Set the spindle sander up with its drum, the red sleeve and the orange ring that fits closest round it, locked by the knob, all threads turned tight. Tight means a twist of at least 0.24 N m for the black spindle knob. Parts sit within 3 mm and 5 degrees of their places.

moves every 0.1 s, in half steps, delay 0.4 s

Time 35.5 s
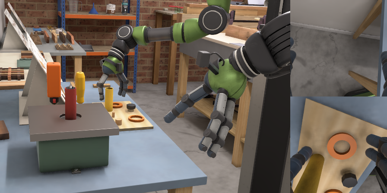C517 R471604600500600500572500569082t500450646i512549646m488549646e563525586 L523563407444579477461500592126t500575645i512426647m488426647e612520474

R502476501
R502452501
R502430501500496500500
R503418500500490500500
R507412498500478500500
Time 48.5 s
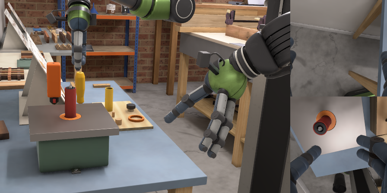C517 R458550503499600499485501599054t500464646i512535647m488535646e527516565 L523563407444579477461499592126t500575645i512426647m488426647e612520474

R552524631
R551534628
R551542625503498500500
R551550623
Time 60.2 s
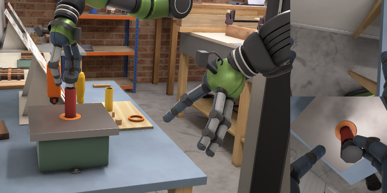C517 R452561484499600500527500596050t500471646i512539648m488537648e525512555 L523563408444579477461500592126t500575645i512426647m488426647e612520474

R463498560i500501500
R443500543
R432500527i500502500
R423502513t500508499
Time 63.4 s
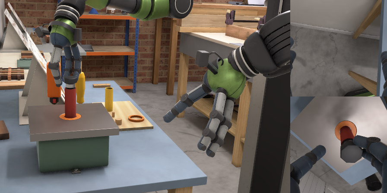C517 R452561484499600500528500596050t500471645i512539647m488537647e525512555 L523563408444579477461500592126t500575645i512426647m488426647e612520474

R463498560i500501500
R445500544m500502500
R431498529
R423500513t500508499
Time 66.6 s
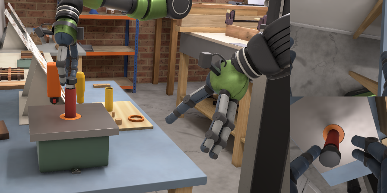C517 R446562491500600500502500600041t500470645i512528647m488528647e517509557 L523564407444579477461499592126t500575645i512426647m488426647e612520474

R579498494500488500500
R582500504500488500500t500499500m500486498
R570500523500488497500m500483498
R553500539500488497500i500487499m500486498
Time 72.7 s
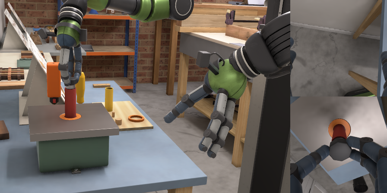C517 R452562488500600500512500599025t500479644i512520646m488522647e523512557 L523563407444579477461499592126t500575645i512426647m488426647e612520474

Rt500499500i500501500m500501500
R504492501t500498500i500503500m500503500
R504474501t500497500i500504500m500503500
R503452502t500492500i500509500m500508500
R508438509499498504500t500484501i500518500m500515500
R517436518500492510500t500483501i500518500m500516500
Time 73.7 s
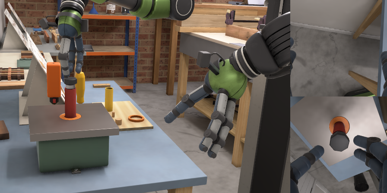C517 R453553489498600499511501599058t500462646i512537647m488537647e525513558 L523563407444579477461499592126t500575645i512426647m488426647e612520474

R564472555498468536500
R562474554498470533500
R551478545498474529500
R538482536499480522500
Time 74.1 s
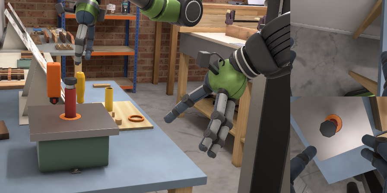C517 R461546496482598497496502600069t500457646i512543647m488542647e536519566 L523563407444579477461499592126t500575645i512426647m488426647e612520474

R523490522500488513500
hold
R505498504
hold
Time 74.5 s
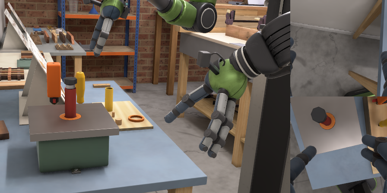C517 R470542503466594492480501598069t500457646i512543647m488542647e548524575 L523563407444579477461499592126t500575645i512426647m488426647e612520474

hold
hold
hold
hold
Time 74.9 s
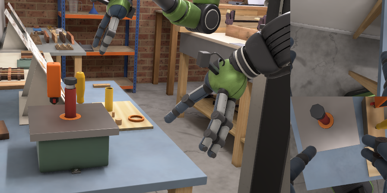C517 R471542505463593491478500597069t500457646i512543647m488542647e550524576 L523563407444579477461499592126t500575645i512426647m488426647e612520474

R502498504
hold
hold
hold
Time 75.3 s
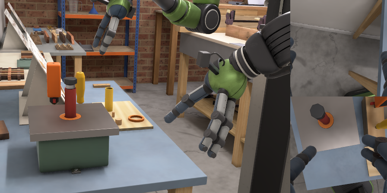C517 R471542505464593492478500598069t500457646i512543647m488542647e550524576 L523563407444579477461499592126t500575645i512426647m488426647e612520474

R500500503
hold
hold
hold
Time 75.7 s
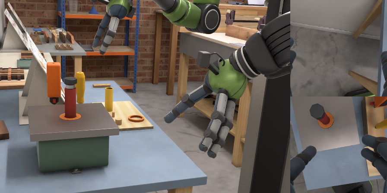C517 R471542505464593492478500598069t500457646i512543647m488542647e550524577 L523563407444579477461499592126t500575645i512426647m488426647e612520474

done
